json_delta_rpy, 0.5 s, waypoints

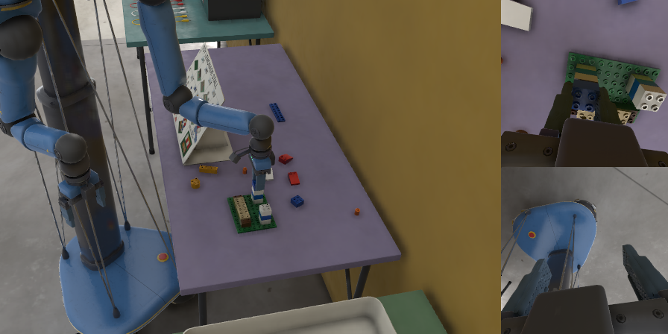R 229 -231 929, 0 0 -100, 0 -100 0, 94. L 468 252 846, 0 1 -100, 79 -61 0, 31. Base. Camera 1178 -771 1969, -45 62 -65, 79 62 4

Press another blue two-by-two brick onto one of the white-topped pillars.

{"right": {"position": {"x": 0.8, "y": 0.1, "z": -0.4}}, "left": {"position": {"x": 0.2, "y": -0.1, "z": -11.5}, "rotation": {"roll": 0.0, "pitch": 0.1, "yaw": 0.0}, "grip": 0.00}, "base": {"forward": -0.3, "left": 0.4, "turn_left": 0.0}}
